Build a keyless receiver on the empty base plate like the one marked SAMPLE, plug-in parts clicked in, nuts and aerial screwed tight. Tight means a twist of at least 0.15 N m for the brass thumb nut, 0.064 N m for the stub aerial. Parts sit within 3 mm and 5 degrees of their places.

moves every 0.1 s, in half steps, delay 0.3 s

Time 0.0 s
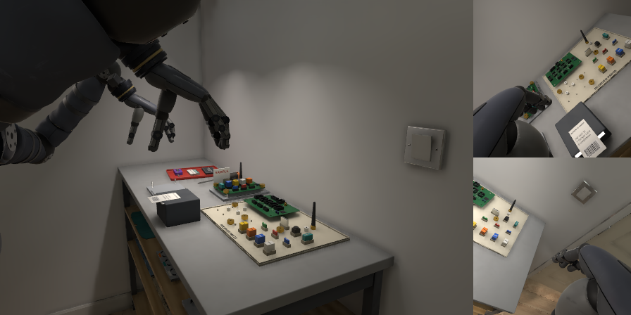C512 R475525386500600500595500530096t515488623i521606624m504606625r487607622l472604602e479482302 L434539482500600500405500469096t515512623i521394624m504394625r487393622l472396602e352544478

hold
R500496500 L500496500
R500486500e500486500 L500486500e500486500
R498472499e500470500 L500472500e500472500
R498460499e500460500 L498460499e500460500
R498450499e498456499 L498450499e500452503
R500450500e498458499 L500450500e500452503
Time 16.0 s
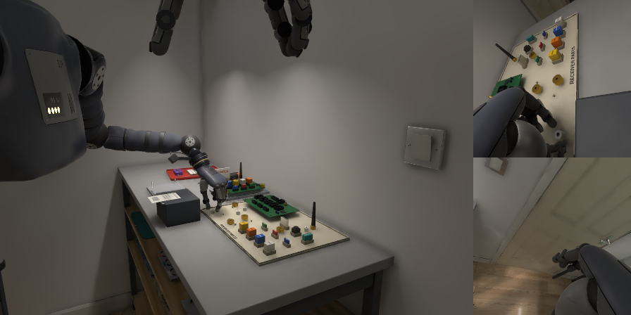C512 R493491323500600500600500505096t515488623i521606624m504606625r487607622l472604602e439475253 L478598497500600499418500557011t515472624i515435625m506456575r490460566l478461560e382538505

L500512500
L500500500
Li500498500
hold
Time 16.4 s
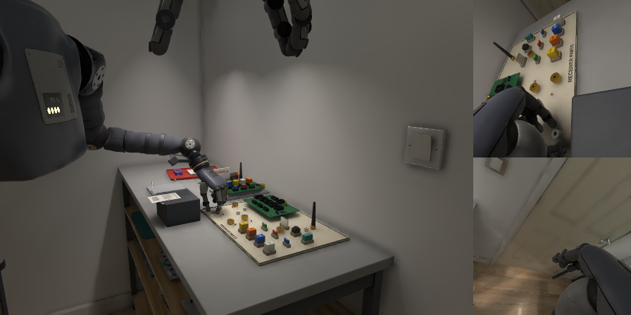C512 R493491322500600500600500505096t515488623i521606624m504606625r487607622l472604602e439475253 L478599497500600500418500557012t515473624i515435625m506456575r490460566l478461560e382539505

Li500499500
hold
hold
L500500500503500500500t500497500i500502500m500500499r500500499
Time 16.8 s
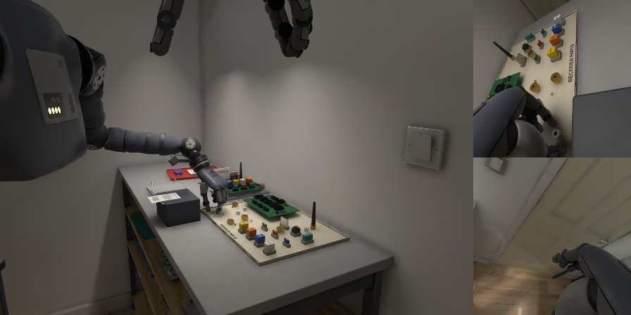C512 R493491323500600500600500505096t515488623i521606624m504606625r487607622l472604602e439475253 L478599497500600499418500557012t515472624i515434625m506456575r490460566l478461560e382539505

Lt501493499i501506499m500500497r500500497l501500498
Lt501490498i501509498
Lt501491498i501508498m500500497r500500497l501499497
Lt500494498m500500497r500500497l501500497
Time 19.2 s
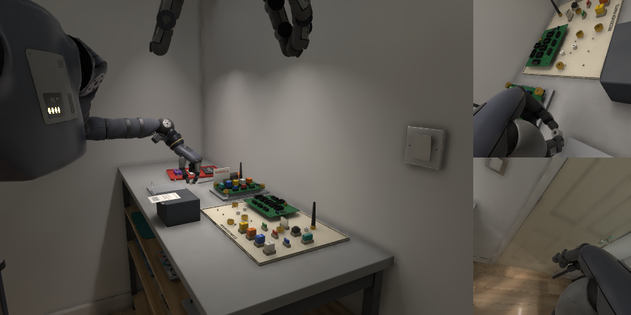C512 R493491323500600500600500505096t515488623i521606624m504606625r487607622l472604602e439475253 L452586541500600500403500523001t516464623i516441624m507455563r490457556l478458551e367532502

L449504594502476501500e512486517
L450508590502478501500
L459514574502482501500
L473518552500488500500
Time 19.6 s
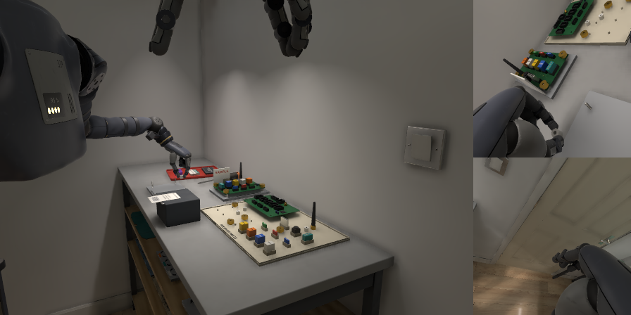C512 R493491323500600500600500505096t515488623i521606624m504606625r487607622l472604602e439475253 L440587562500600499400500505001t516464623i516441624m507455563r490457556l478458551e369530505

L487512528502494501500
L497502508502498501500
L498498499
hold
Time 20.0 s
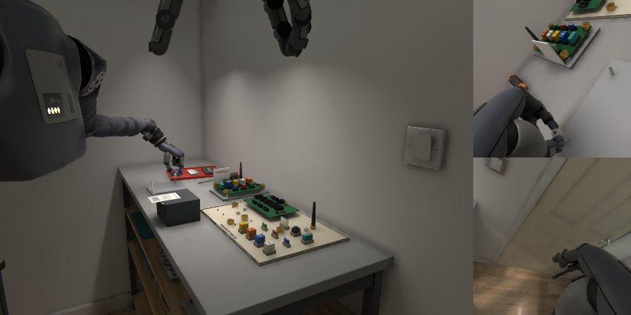C512 R493491323500600500600500505096t515488623i521606624m504606625r487607622l472604602e439475253 L433590574500600499400500495001t516464623i516441624m507455563r490457556l478458551e373529508

hold
hold
L502504501
L501506498
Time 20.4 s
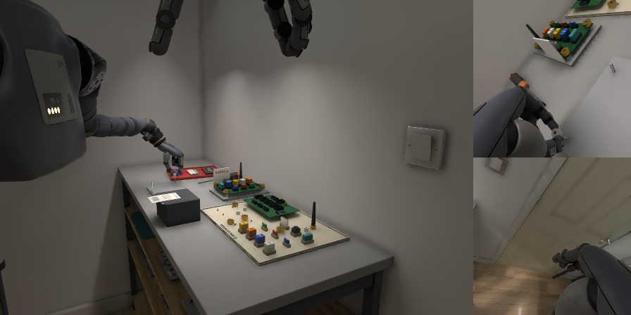C512 R493491323500600500600500505096t515488623i521606624m504606625r487607622l472604602e439475253 L433589574500600500400500495001t516464623i516441624m507455563r490457556l478458551e373529507

L500508497
L500510497
L500510500
L500510500
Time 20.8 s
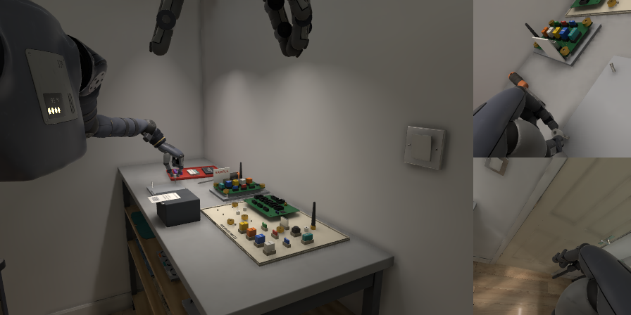C512 R493491323500600500600500505096t515488623i521606624m504606625r487607622l472604602e439475253 L433591574500600500400500495001t516464623i516441624m507455563r490457556l478458551e373530507

L500512500
L500512500
L500510500
L500510500
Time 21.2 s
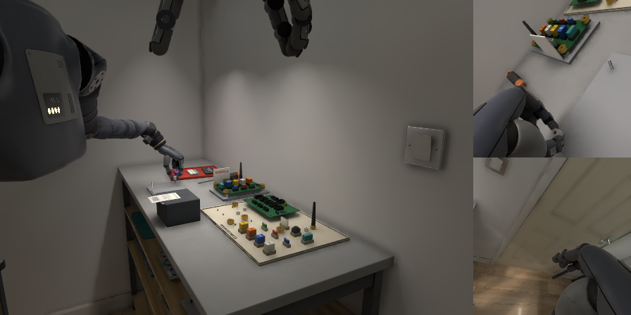C512 R493491323500600500600500505096t515488623i521606624m504606625r487607622l472604602e439475253 L433593574500600500400500495001t516464623i516441624m507455563r490457556l478458551e374530507

L500512500
L500512500
L500510500
L500508500t500497499i500503499
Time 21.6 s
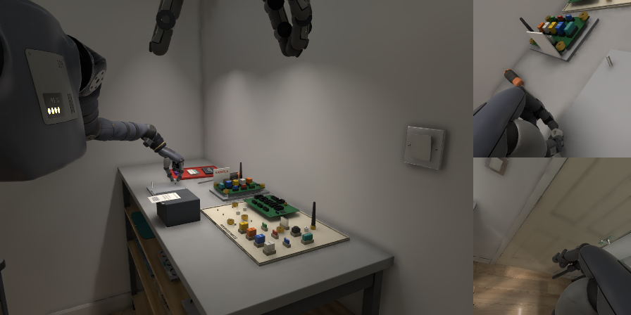C512 R493491323500600500600500505096t515488623i521606624m504606625r487607622l472604602e439475253 L433596574500600500400500495001t516464623i516441624m507455563r490457556l478458551e375532507

Lt499500500i500501500
Lt500502500i500499500
Lt500503500i500497500
hold
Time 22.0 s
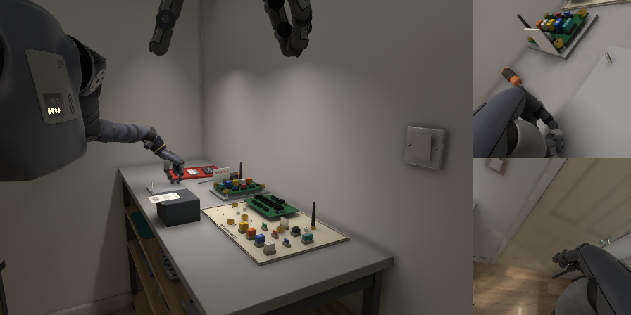C512 R493491323500600500600500505096t515488623i521606624m504606625r487607622l472604602e439475253 L433598574500600500400500495001t515464623i516441624m507455563r490457556l478458551e376532507

hold
Lt500503501i499498501m500502503r500502504l500502504
Lt500504501i499498501m500503505r500501504l500501503
Li500498501m500501507r500502507l501502506
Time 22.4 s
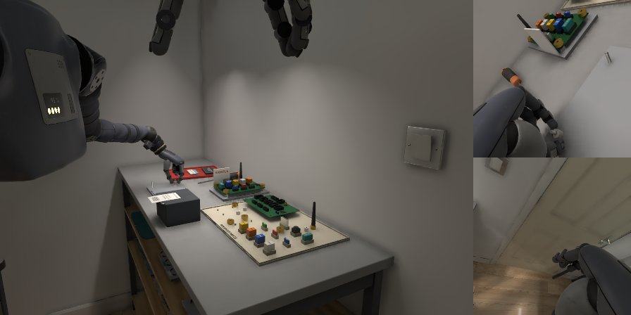C512 R493491323500600500600500505096t515488623i521606624m504606625r487607622l472604602e439475253 L433597574500600500400500495006t515467623i516438624m507455563r490457556l478458551e376532507

Lt500503500i500499500m500500504r500500504l501501503
Li500499500m500500503r500500504l500500503
Lt500501500m500500502r500500502l500500502
Lm500500502r500500502
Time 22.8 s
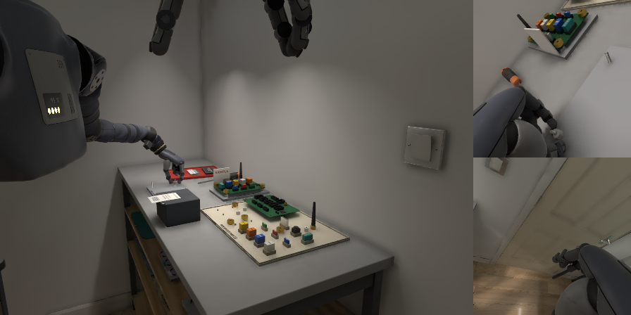C512 R493491323500600500600500505096t515488623i521606624m504606625r487607622l472604602e439475253 L433597574500600500400500495010t515471624i515435626m507457569r490459562l479460556e376532507

L500490500m500500502
L500474500m500500502r500501501l500500501
L507466490r500501501
L522464474500502500500m499499502r500501501
L540470457500506500500l501500501e479492494
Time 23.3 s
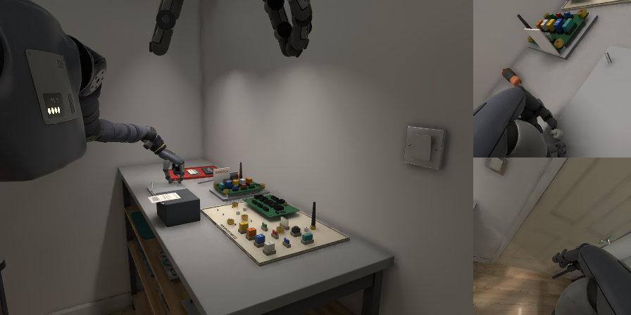C512 R493491323500600500600500505096t515488623i521606624m504606625r487607622l472604602e439475253 L433597574500600500400500495011t515472624i515434625m507458571r490459565l478461558e376532507

L557478441500510500500e485494496
L569486429500512500500
L573490427500512500500
L572492429500512500500
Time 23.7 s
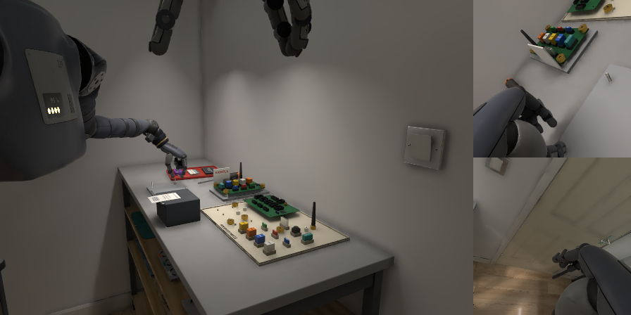C512 R493491323500600500600500505096t515488623i521606624m504606625r487607622l472604602e439475253 L438589569500600500400500497011t515472624i515434625m506457574r490460566l478461559e372530506

L572492429498510499500
L570494428498510499500
L570498428500512500500
L570498428500512500500
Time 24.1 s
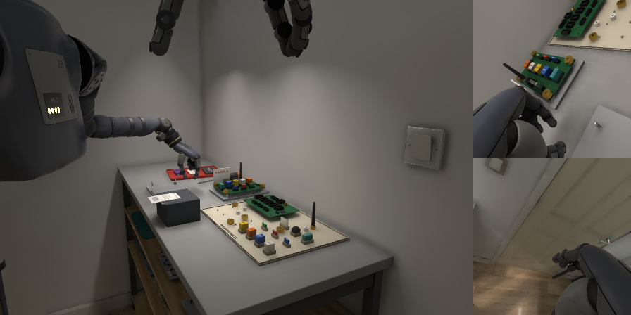C512 R493491323500600500600500505096t515488623i521606624m504606625r487607622l472604602e439475253 L456587551499600501400499507012t515472624i515434625m506457574r490460566l479461560e372531506

L570498428498512499500e531496516
L570500428498512499500
L570502428500512500500
L571502426501510498500
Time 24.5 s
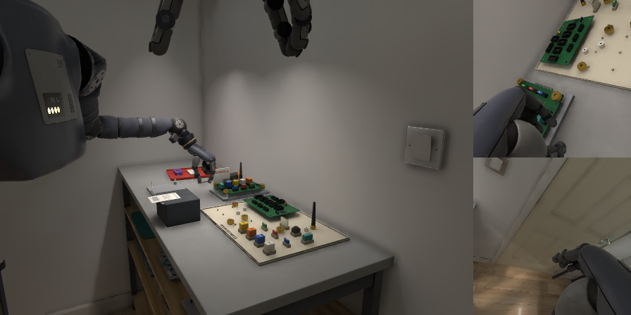C512 R493491323500600500600500505096t515488623i521606624m504606625r487607622l472604602e439475253 L469586537499600501401499515012t515472624i515434625m506457574r490460566l479461560e376531508

L570502428500510497500
L570504428498512499500
L569508429500512500500
L563510437500510500500
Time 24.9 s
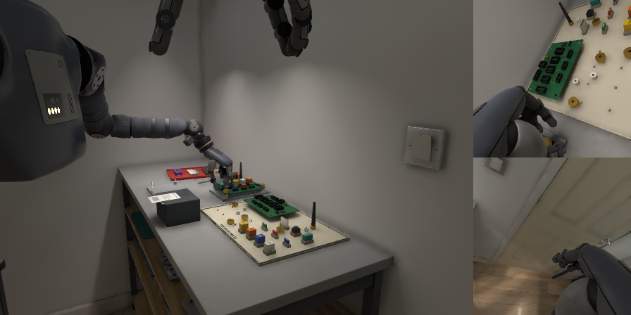C512 R493491323500600500600500505096t515488623i521606624m504606625r487607622l472604602e439475253 L487587519500600501403499524012t515472624i515434625m506457574r490460566l479461560e389531512

L547514451498506499500
L529514469498504499500
hold
L501500498
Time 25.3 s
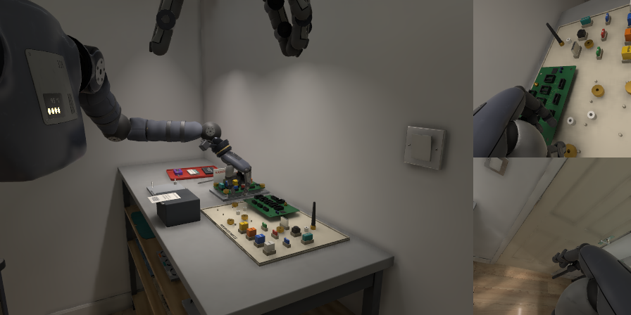C512 R493491323500600500600500505096t515488623i521606624m504606625r487607622l472604602e439475253 L500588506499600501405499532012t515472624i515434625m506457574r490460566l479461560e400534512

hold
L500500500
L500508500
L497520500500500497500
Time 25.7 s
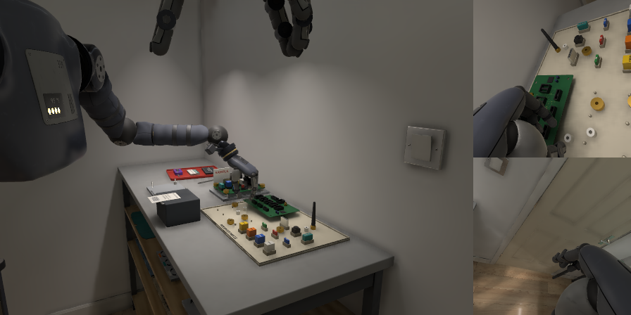C512 R493491323500600500600500505096t515488623i521606624m504606625r487607622l472604602e439475253 L504590502500600500406499533012t515472624i515434625m506457574r490460566l479461560e404536510

L497530500
L497534500
L500530500
L500524500
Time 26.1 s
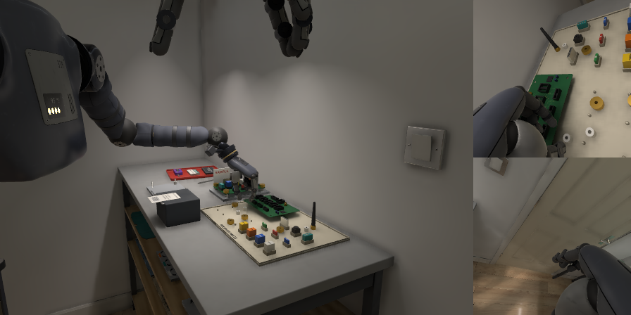C512 R493491323500600500600500505096t515488623i521606624m504606625r487607622l472604602e439475253 L504593502501600500406501533012t515472624i515434625m506457574r490460566l479461560e403538509

L500514500
hold
hold
Lt500496500i500504500
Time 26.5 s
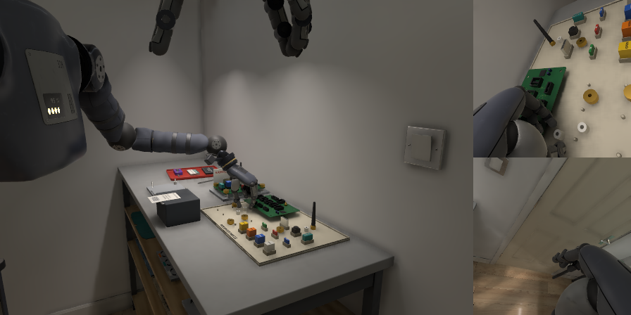C512 R493491323500600500600500505096t515488623i521606624m504606625r487607622l472604602e439475253 L504599502501600500406501533012t515472624i515434625m506457574r490460566l479461560e404540507

Li500505500
Lt500496500i500505500
L500500500t500496500i500506500
Lt500496500i501505500
Lt500496500i501506500
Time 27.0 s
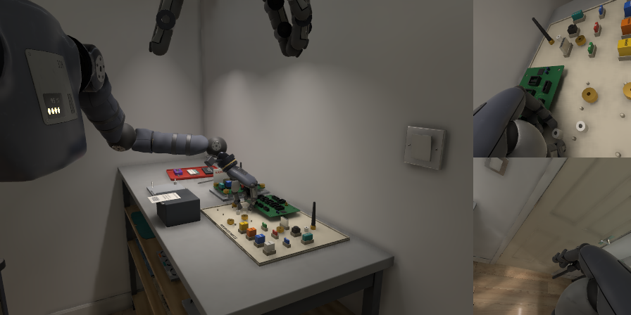C512 R493491323500600500600500505096t515488623i521606624m504606625r487607622l472604602e439475253 L504599502501600500406501533006t515469624i515438626m506457574r490460566l479461560e404540507

Lt500498500i500504499
Lt501494498i501507497m500500498r500500498l500500499
Lt501490497i502510496m501500497r500500497l500500497
Lt501490496
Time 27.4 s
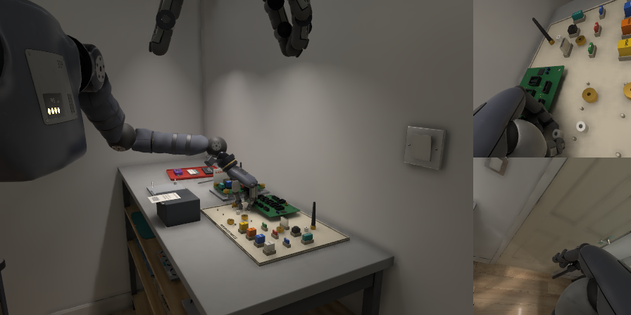C512 R493491323500600500600500505096t515488623i521606624m504606625r487607622l472604602e439475253 L504599502501600500406501533003t515467625i516441626m506457574r490460566l479461560e404540507

Lt501492498i501507498m500500497r500500497l501500497
Lt501495499i500504499m500500497r500500497
Lm500500497l500500498
L500496500m500500497r500499498l500499498
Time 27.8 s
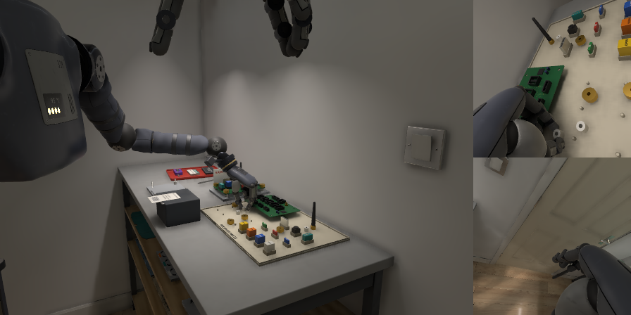C512 R493491323500600500600500505096t515488623i521606624m504606625r487607622l472604602e439475253 L504599502501600500406501533001t515466624i517443625m507457571r490460563l479460557e404540507

L499482502
L494466505
L472460521500494500500
L447460537499488502500
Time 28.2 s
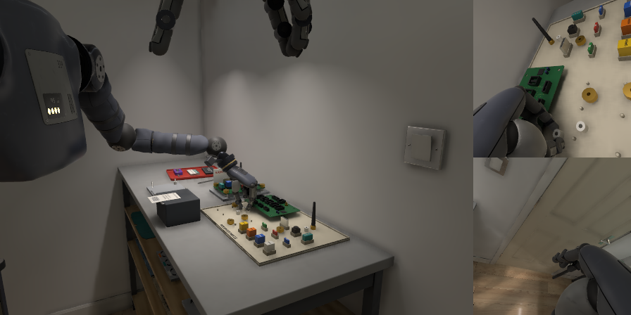C512 R493491323500600500600500505096t515488623i521606624m504606625r487607622l472604602e439475253 L504599502501600500406501533002t515466624i516442626m507456568r490460560l479460555e404540507

L433466549499486502500e432462517
L425476556500486500500t501494498i501506498r499499500e426472504
L422486556500484500500t501493498i501507498
L424490558499484502500t501492498i501508498m500499499r499499499l500500499
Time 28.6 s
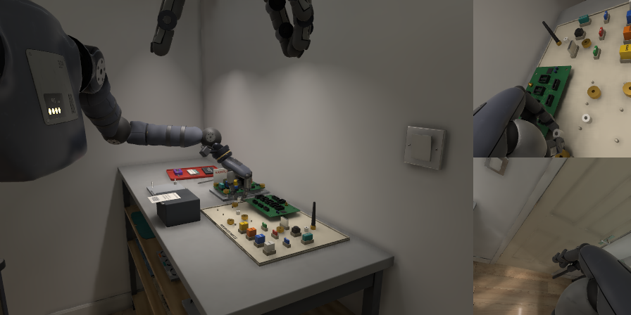C512 R493491323500600500600500505096t515488623i521606624m504606625r487607622l472604602e439475253 L496590508501600500404500528002t515466624i516442626m506456567r491459560l479459554e393532512

L423494559500484503500t501491497i501509497m500499498r500499498
L421496558502484501500t502490497i502510497m500500497l500499498
L421500558500484500500m500500497r500499498
L421502558499484502500r500499498l500499498
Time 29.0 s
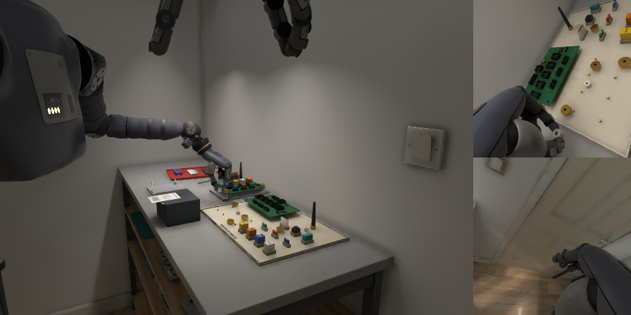C512 R493491323500600500600500505096t515488623i521606624m504606625r487607622l472604602e439475253 L479586521501600500401501516002t515466624i516443626m506456566r490459559l479459553e377529509

L424506558500484503500t501490497i501510496m500499499
L426510554502484501500t501491498i501509497
L442516544500488500500t501492498i501507498
L460518530500492500500t500495499i500504499m500500501r500500501l501501501
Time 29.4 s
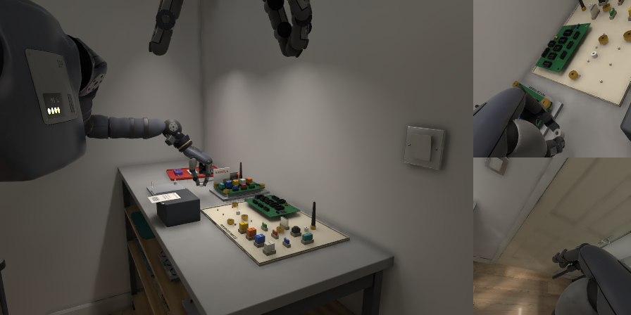C512 R493491323500600500600500505096t515488623i521606624m504606625r487607622l472604602e439475253 L463586532501600499400501505001t516466624i516443626m507455563r490458557l478458552e367530504

L481512516m500501502r500501502l501501502
L494504505i501505498m500501503l501501503
L500500500m500501503r500501502
hold
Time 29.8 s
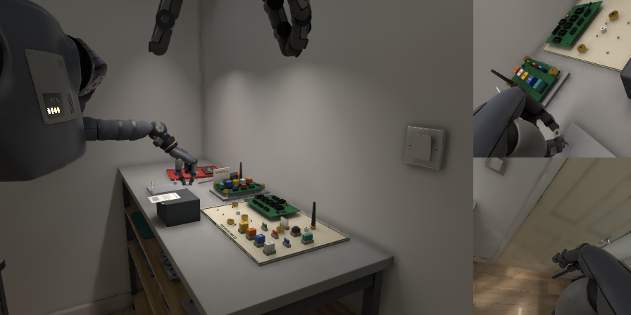C512 R493491323500600500600500505096t515488623i521606624m504606625r487607622l472604602e439475253 L450589541501600500400501496002t516466624i516442626m507455563r490457556l478458551e361531499

hold
L500502500
L502504501500498503500
L502508501
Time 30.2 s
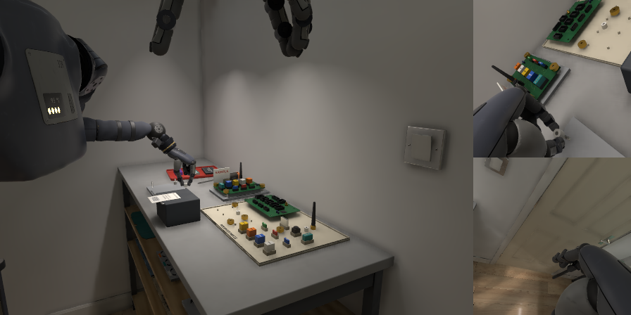C512 R493491323500600500600500505096t515488623i521606624m504606625r487607622l472604602e439475253 L449590542500600500400500495002t515466625i516442626m507456567r490459559l479459554e361531499

L500510500500500500500
L498512499
L500512500
L499510502
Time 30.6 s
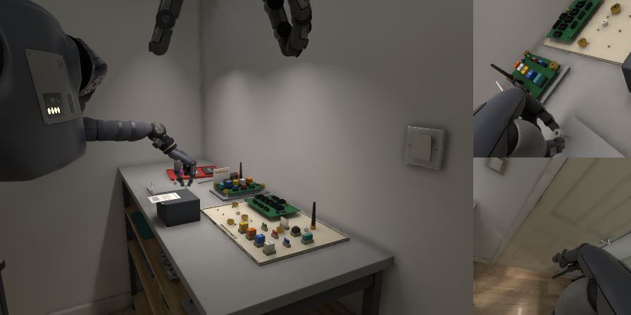C512 R493491323500600500600500505096t515488623i521606624m504606625r487607622l472604602e439475253 L449591542499600500400499495002t515466625i516442626m507456567r490459559l479459554e361531499

L500510500
L500512500
L500512500
L500510500
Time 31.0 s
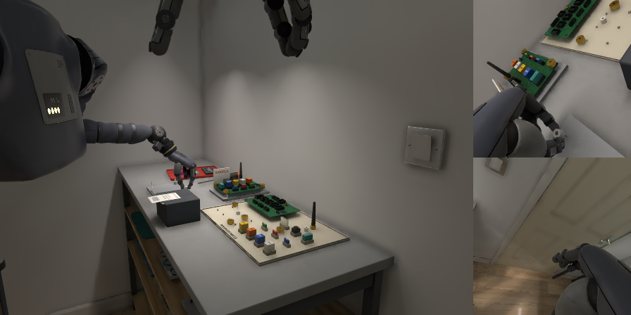C512 R493491323500600500600500505096t515488623i521606624m504606625r487607622l472604602e439475253 L449593542500600500400500495002t515466624i516442626m507456567r490459559l479459554e362532499

L500510500
L500510500t501496499i500504499m500500501r500500501
Lt500499500i500501500m500500501r500500501
L500502500t500501500i500499500m500500499r500500499
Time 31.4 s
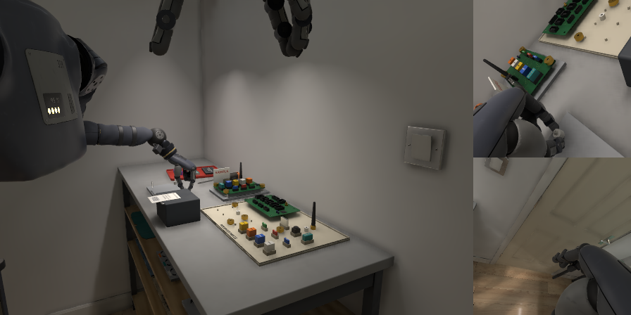C512 R493491323500600500600500505096t515488623i521606624m504606625r487607622l472604602e439475253 L449596542500600500400500495002t515466624i516442626m507456567r490459559l479459554e363533498

Lt500502500i500498500m500500499r500500499
Lt500503500i500497500
Lt500504500i500496500
Lt500504500i499494500m500500502r500500502l500500502
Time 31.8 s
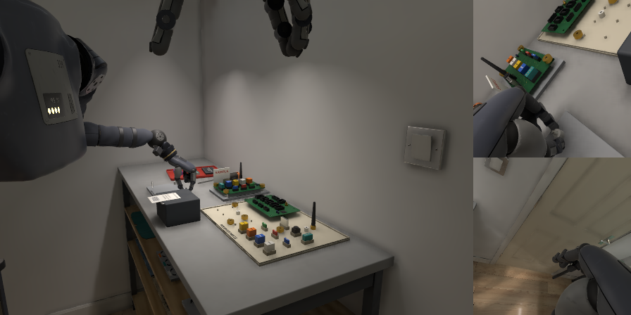C512 R493491323500600500600500505096t515488623i521606624m504606625r487607622l472604602e439475253 L449597542500600500400500495003t515467625i516441626m507456567r490459560l479459554e363534498

Lr500502503l500500503
Lm500500502r500502503
Lm500500502r500501503
Lm500500502l500500502
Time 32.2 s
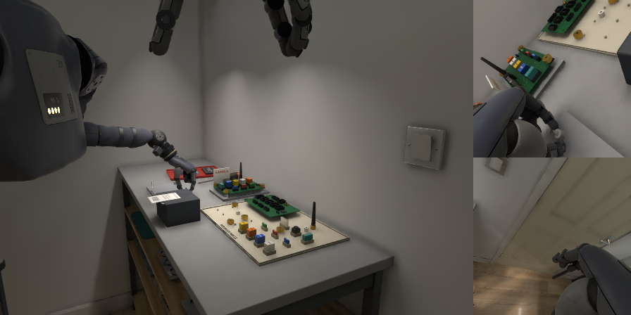C512 R493491323500600500600500505096t515488623i521606624m504606625r487607622l472604602e439475253 L449597542500600500400500495009t515471625i516437626m507456567r490459560l479459554e363534498

Lm500500502r500500502
Lm499500502r500500502l500501501
Lm499500502l500501501
Lm500500502r500499501
Lm500500502
Lm500500502
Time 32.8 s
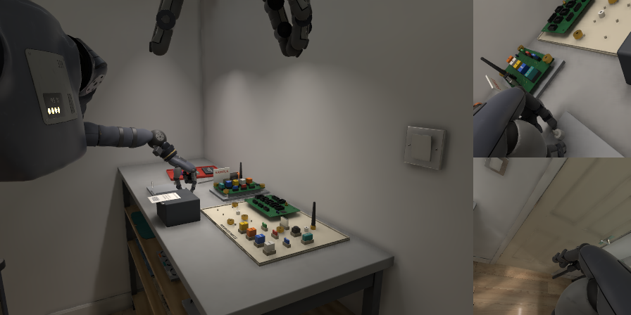C512 R493491323500600500600500505096t515488623i521606624m504606625r487607622l472604602e439475253 L449597542500600500400500495012t515472625i515434626m506456572r490461565l478460559e363534498

L500496500
L500482500
L502468497
L516462482
L534462465
L553470447e509488514
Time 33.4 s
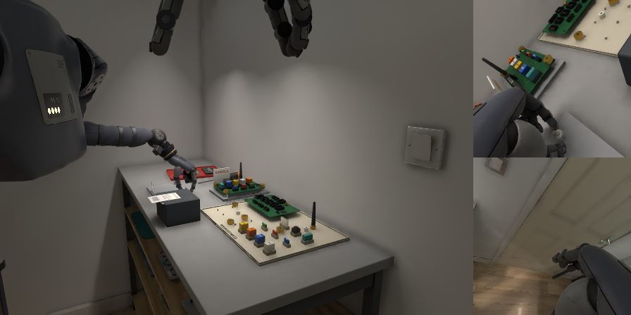C512 R493491323500600500600500505096t515488623i521606624m504606625r487607622l472604602e439475253 L449595542500600500400500495012t515472625i515434626m506457574r491460566l478460559e362532499

L566482432
L573488427
L573492427
L573494427
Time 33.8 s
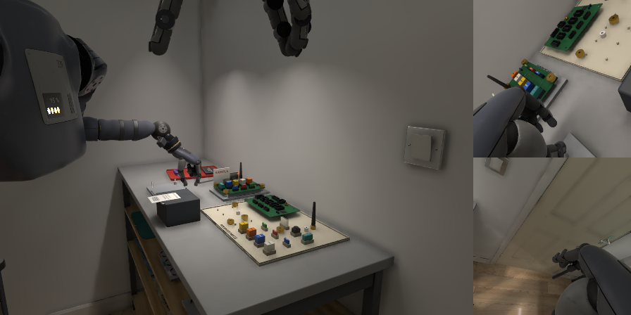C512 R493491323500600500600500505096t515488623i521606624m504606625r487607622l472604602e439475253 L458588533499600500400499495012t515472625i515434626m506457574r491460566l478460559e364530501

L573496427
L573500427
L574502426
L574506426
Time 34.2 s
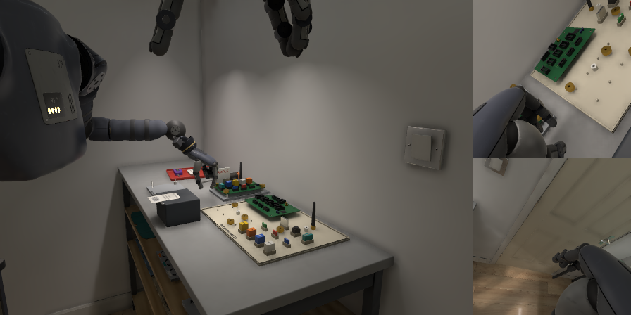C512 R493491323500600500600500505096t515488623i521606624m504606625r487607622l472604602e439475253 L475586517499600500400499495012t515472625i515434626m506457574r491460566l478460559e374533505

L570510430
L555514444
L537516461
L518512479
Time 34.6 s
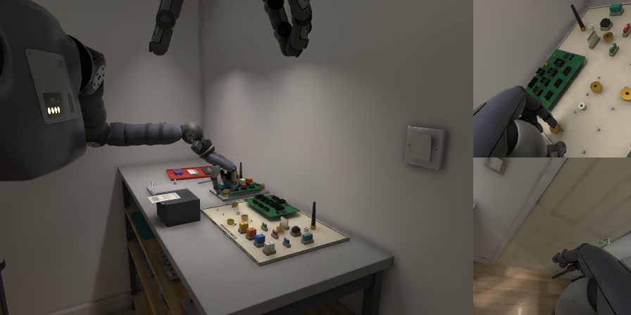C512 R493491323500600500600500505096t515488623i521606624m504606625r487607622l472604602e439475253 L491587501499600500400499495012t515472625i515434626m506457574r491460566l478460559e390540506

L505504494
hold
hold
L497514500
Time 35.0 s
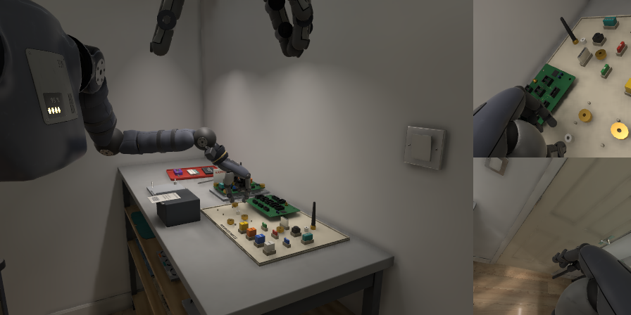C512 R493491323500600500600500505096t515488623i521606624m504606625r487607622l472604602e439475253 L499590494499600500400499495012t515472625i515434626m506457574r491460566l478460559e395544504

L497526500
L497534500
L500534500
L500528500
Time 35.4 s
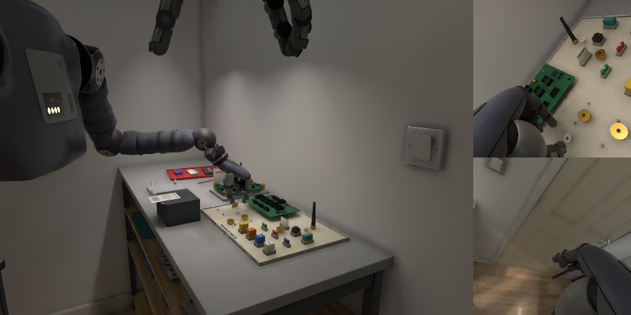C512 R493491323500600500600500505096t515488623i521606624m504606625r487607622l472604602e439475253 L498592494499600500400499495012t515472625i515434626m506457574r491460566l478460559e395545503

L500518500
L500508500
L500502500
hold
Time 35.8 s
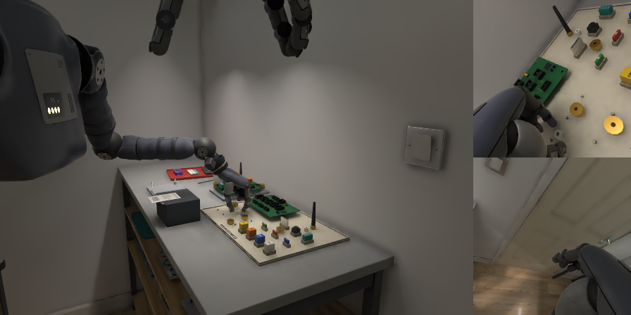C512 R493491323500600500600500505096t515488623i521606624m504606625r487607622l472604602e439475253 L498598494500600500400500495012t515472625i515434626m506457574r491460566l478460559e395546501

Lt500494500i500507500
hold
Lt500494500i501507500
Lt500495500i501508500
Lt500497500i501507500
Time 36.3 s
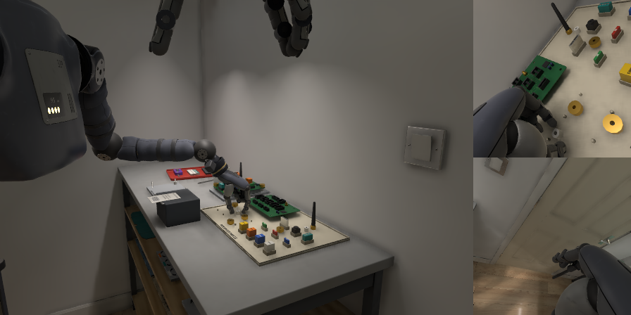C512 R493491323500600500600500505096t515488623i521606624m504606625r487607622l472604602e439475253 L498599494500600500400500495008t515469625i515437626m506457574r491460566l478460559e395547501

Lt501496499i501506498
Lt501491497i501509496m500500497r499500498l501500498
Lt502488495i502510495r500500497
Li502509496m500500497r500500497l501500497
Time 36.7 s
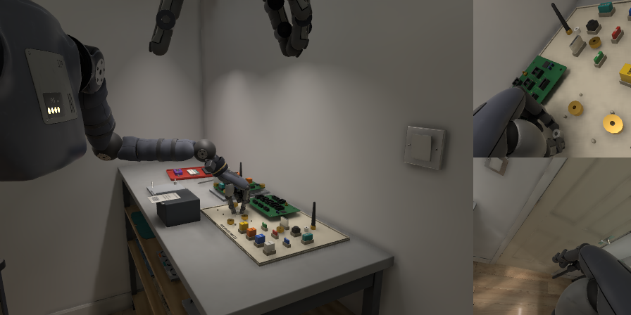C512 R493491323500600500600500505096t515488623i521606624m504606625r487607622l472604602e439475253 L498599494500600500400500495002t515466625i516442627m506456574r491460566l478460559e394547501

Lt502487496i502512496m500500497r500500497
Lt501488497m500500497r500500497l500500498
Lm500500497r500500497l500500498
hold
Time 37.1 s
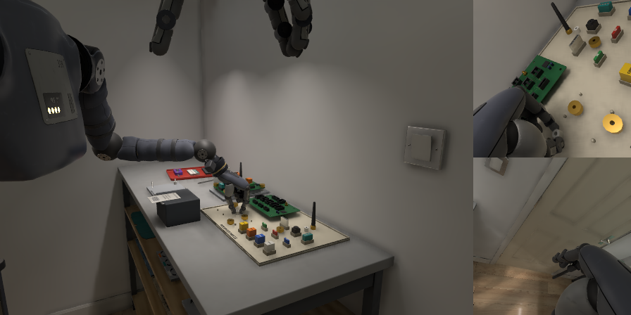C512 R493491323500600500600500505096t515488623i521606624m504606625r487607622l472604602e439475253 L498599494500600500400500495000t515465624i516443626m506456571r490460563l479460556e394547501

L500488500t502488497m500500497r500500497l500499498
L499468502
L487448508498494499500
L464432518498484499500t503488496m500500497r500499498l500499498
